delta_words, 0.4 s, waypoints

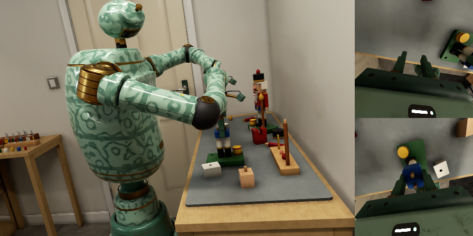R 127 317 998, -1 100 1, -18 1 -98, 41. L 144 288 1199, 0 100 0, -18 0 -98, 37. Base. Camera 1255, -4 23 97, 99 15 0

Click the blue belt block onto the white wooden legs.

R right 1 down 2 tipaway 0 open 15 L right 0 B500500500
